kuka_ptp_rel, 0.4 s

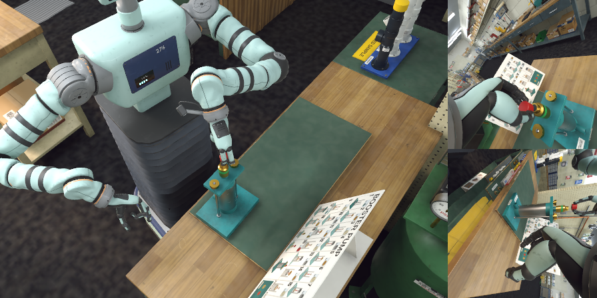R joints -5 71 0 131 85 -53 -36, 397 -309 163, 55 -15 -82, 27 96 0, 32, tips 13 8 105, 13 70 106, 5 37 62. L joints 80 23 -47 103 94 -128 109, 466 -43 308, -1 1 -100, -96 27 1, 18, tips 13 -24 104, 18 -54 105, 4 -56 105. Torso joints 301. Base. Camera 949 -385 1144, -48 35 -80, 64 76 -5

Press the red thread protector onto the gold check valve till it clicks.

R: PTP_REL {A1 -0.09, A2 0.01, A3 0.07, A4 -0.06, A5 0.10, A6 0.07, A7 -0.16}
R: GRIP(32.0)
L: PTP_REL {A1 0.28, A2 -1.01, A3 -0.33, A4 -1.19, A5 -0.88, A6 0.50, A7 -0.40}
L: GRIP(2.8)
